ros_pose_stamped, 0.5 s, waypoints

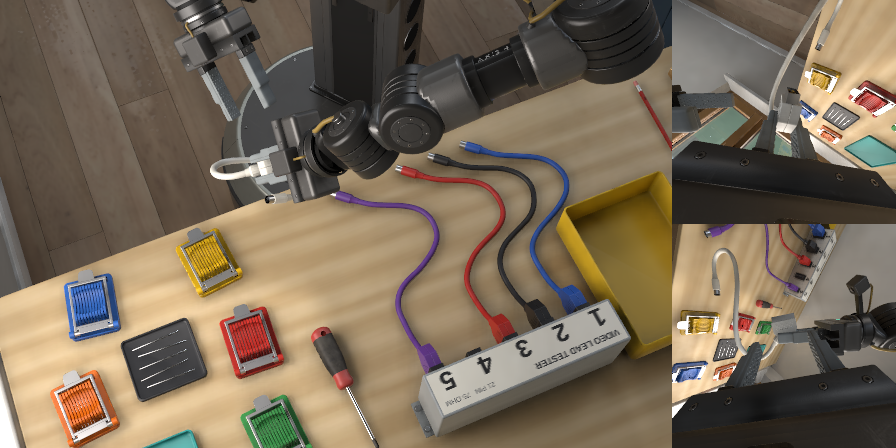R 434 121 326, 36 70 -61, -24 71 67, 64. L 489 175 281, 13 -67 -73, 59 64 -49, 19. Camera 974 600 1417, -37 -23 -90, -50 86 -2
right_pose: {position: {x: 0.4341, y: 0.1214, z: 0.3257}, orientation: {x: -0.041, y: 0.897, z: 0.382, w: 0.221}}
right_gripper: {position: 0.0640}
left_pose: {position: {x: 0.4894, y: 0.1753, z: 0.2813}, orientation: {x: 0.266, y: 0.890, z: -0.328, w: 0.172}}
left_gripper: {position: 0.0193}

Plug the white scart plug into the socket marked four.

right_pose: {position: {x: 0.4339, y: 0.1214, z: 0.3259}, orientation: {x: -0.041, y: 0.897, z: 0.382, w: 0.221}}
left_pose: {position: {x: 0.4285, y: 0.2636, z: 0.2742}, orientation: {x: 0.522, y: 0.810, z: -0.222, w: 0.147}}
left_gripper: {position: 0.0000}
